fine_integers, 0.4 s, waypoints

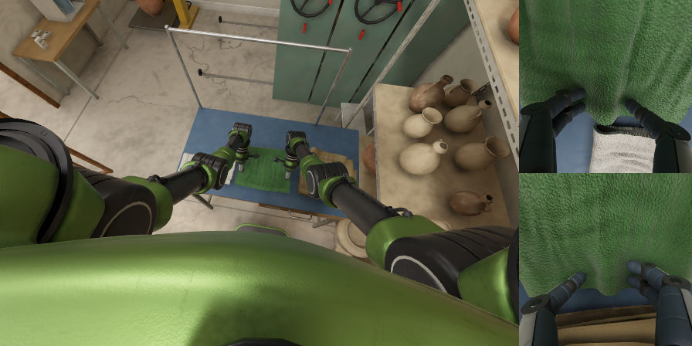R 492 -79 819, 4 0 -100, 100 0 4, 56, tips 0 -36 145, 12 37 146, -12 37 146. L 494 163 819, 4 0 -100, -100 0 -4, 55, tips 0 37 145, 12 -36 146, -12 -35 146. Base. Camera 86 9 1800, 35 6 -93, 16 -99 0
49180,-7904,81914,22007,22023,448,5648,0,-3620,14490,1151,3740,14633,-1151,3735,14618,49431,16336,81941,-22011,22033,-373,5528,0,3669,14482,1151,-3597,14600,-1152,-3541,14599,0,0,0

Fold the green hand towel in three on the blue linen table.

48856,-8008,81488,22061,22085,308,2982,0,-2238,14247,1152,2487,14517,-1151,2392,14499,49236,16374,81479,-22050,22077,-274,3043,0,2269,14282,1152,-2490,14536,-1151,-2438,14513,15,-2,-1
